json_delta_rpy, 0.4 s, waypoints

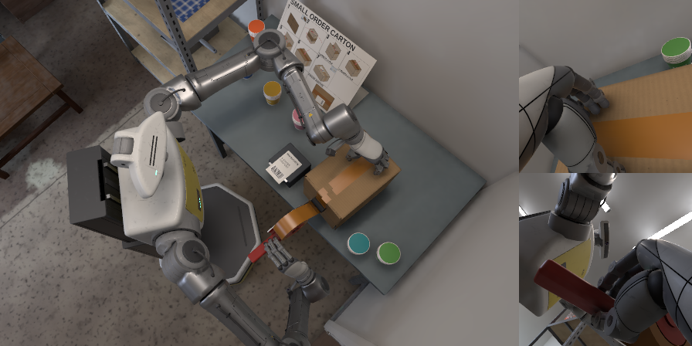R 321 -215 123, -39 92 1, -24 -12 96, 16, tips 16 32 133, 26 63 135, 6 65 135, -11 67 130. L 673 -47 219, 0 -2 -100, -80 60 -2, 77, tips 11 -4 134, 25 -98 135, 6 -98 135, -11 -98 131. Base. Camera 336 -388 1374, 0 32 -95, 97 -21 -7

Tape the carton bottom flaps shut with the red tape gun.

{"right": {"position": {"x": 0.5, "y": -0.9, "z": 72.1}, "rotation": {"roll": -4.1, "pitch": 8.9, "yaw": -0.2}, "grip": 0.01, "thumb": {"thumb_x": -9.1, "thumb_y": 31.5, "thumb_z": -12.7}, "index": {"index_x": -3.0, "index_y": -15.6, "index_z": -6.8}, "middle": {"middle_x": -0.4, "middle_y": -10.0, "middle_z": -4.8}, "ring": {"ring_x": 0.0, "ring_y": -2.0, "ring_z": 0.0}}, "left": {"position": {"x": 0.2, "y": 0.9, "z": -8.9}, "rotation": {"roll": -0.7, "pitch": -0.8, "yaw": 0.1}, "grip": 0.72, "thumb": {"thumb_x": -0.2, "thumb_y": -2.2, "thumb_z": 0.5}, "index": {"index_x": 0.0, "index_y": -0.1, "index_z": 0.0}, "middle": {"middle_x": 0.0, "middle_y": -0.8, "middle_z": -0.2}, "ring": {"ring_x": 0.0, "ring_y": -0.1, "ring_z": 0.0}}, "base": {"forward": 0.1, "left": -0.1, "turn_left": 0.0}}
